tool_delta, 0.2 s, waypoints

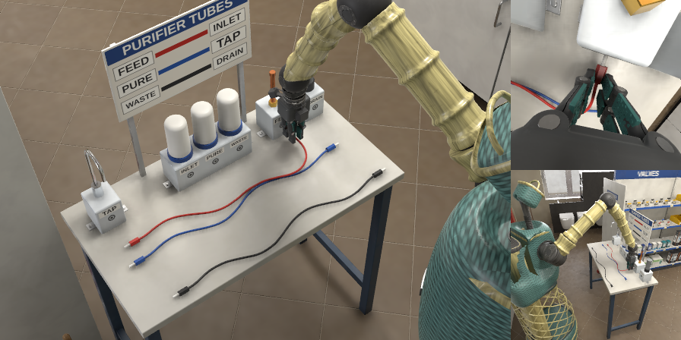R 55 1644 1518, -2 100 4, 81 -1 58, 15. Camera 1707, -3 77 64, 100 3 0

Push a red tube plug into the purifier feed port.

R508501501500500500485
